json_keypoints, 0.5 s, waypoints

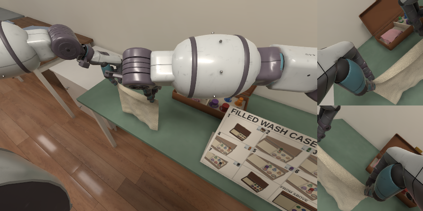R 544 203 247, 5 0 -100, 100 4 5, 0, tips 21 43 154, 25 65 155, 9 56 79. L 579 402 247, 6 -2 -100, -92 39 -6, 0, tips 19 -44 154, 25 -65 155, 9 -55 79. Base. Head 22 49. Camera 180 29 653, 61 25 -76, 38 -93 0
{"right": {"points": [538.7, 202.9, 367.3, 534.5, 202.5, 247.0, 554.5, 203.4, 247.9], "thumb": [20.6, 43.0, 154.1], "index": [25.0, 64.8, 155.0], "middle": [8.7, 55.6, 79.0]}, "left": {"points": [572.5, 404.7, 366.6, 569.9, 405.7, 246.2, 588.3, 397.9, 247.4], "thumb": [19.1, -43.7, 153.9], "index": [24.9, -64.7, 155.1], "middle": [8.7, -55.5, 78.7]}, "base": [0.0, 0.0, 0.000], "head": [0.385, 0.859]}

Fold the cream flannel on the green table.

{"right": {"points": [609.1, 190.6, 320.0, 604.9, 190.2, 199.7, 624.9, 191.1, 200.6], "thumb": [23.2, 60.9, 148.5], "index": [27.6, 49.4, 149.2], "middle": [8.7, 55.3, 79.1]}, "left": {"points": [642.6, 392.6, 319.4, 639.8, 393.7, 199.0, 658.6, 385.6, 200.2], "thumb": [22.5, -61.9, 148.5], "index": [28.2, -46.4, 148.4], "middle": [8.7, -55.5, 78.6]}}
